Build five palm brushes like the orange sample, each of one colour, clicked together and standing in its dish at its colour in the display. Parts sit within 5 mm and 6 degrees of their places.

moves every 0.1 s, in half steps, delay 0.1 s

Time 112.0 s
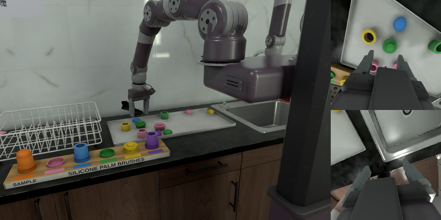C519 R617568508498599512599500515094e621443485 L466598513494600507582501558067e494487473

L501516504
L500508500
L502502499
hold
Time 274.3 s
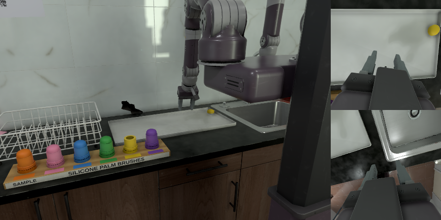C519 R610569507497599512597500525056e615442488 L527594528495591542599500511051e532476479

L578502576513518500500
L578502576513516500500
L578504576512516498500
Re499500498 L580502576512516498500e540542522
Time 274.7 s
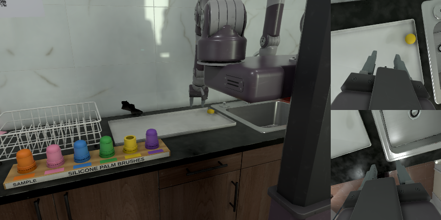C519 R610569507497599512597500525056e615442488 L546595547502586550600500496051e543486483

L577502575512514498500
L573506570512512498500
Re500500500 L566510560510510499500e529558511
Re501502502 L542514536508506499500e520546510
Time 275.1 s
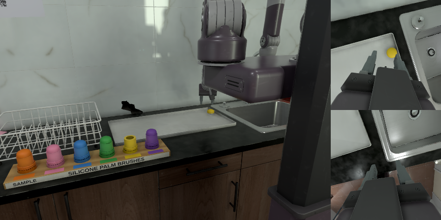C519 R610569507497599512597500525056e615443488 L560597561508583555599500487051e549494486

Re501500504 L520518514e510534505
Re500500506 L506512504e505522502
L502506499
L501502497
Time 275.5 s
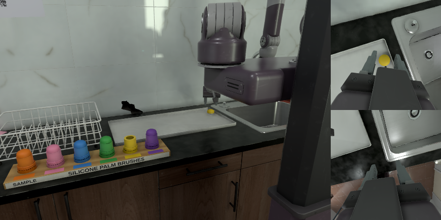C519 R610569507497599512597500525056e615442489 L566600567510581558599500484051e552501487

hold
hold
hold
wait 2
Re499500498 L500512494500500500500e499520492
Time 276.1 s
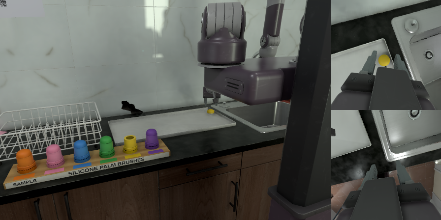C519 R610569507497599512597500525056e615442489 L566601567510581558599500484051e552502487

L500524489500502500500
L501530491
L501532496
L501522497
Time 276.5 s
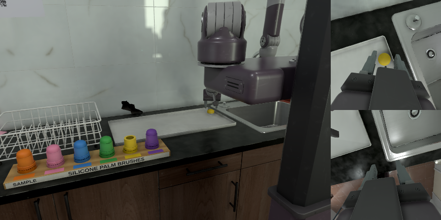C519 R610569507497599512597500525056e615442488 L566606566510581558599500483051e552507486

L499510498
hold
Le495520487
L501498496500500500475
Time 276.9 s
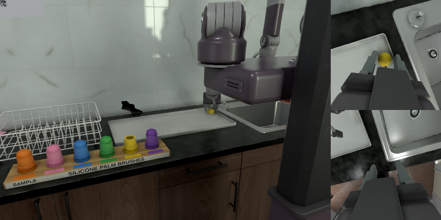C519 R610569507497599512597500525056e615442488 L566609566510581558599500483051e552511485

Le497516486
Le497518484
Le497518484
L499494498
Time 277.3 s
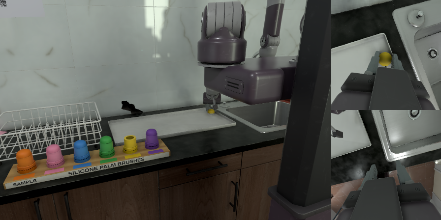C519 R610569507497599512597500525056e615442488 L567609565510581558599500483036e552511485

L499476498
L496454495
L480440479500498500500
Re499500498 L463438460499494498500e474464439
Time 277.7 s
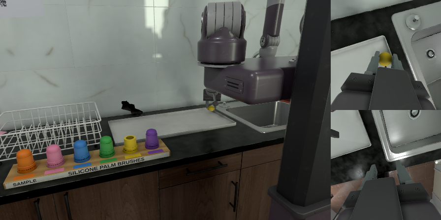C519 R610569507497599511597500525056e615442488 L565601564510581558599500484036e551500486

L445452441499492498500
L421464413500488500500e453494385
L413478403500486500500e454504383
Re500500500 L408484403500484500500e458486405
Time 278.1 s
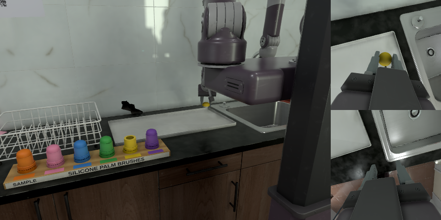C519 R610569507497599511597500525056e615443488 L554595553506581559599500490036e546498474

L414486414500484500500
L416494419498482501500
L416492419498482501500
L416490417498480501500
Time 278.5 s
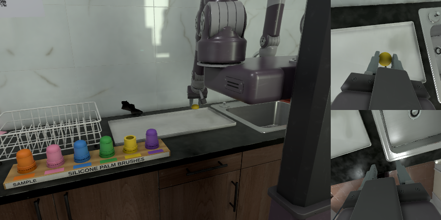C519 R610569507497599511597500525056e615443488 L536592534499581559600499503036e538492457

L418488417500478500500
L418488417500476500500
L418490417498476501500
L419490416499474503500
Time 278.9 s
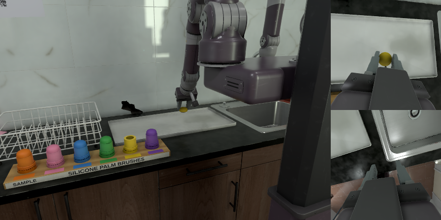C519 R610569507497599512597500525056e615443488 L517589514489581558598499521036e529479451

L419488416501470502500
L419488416501470502500
L417488415498468501500
L417488415498466501500
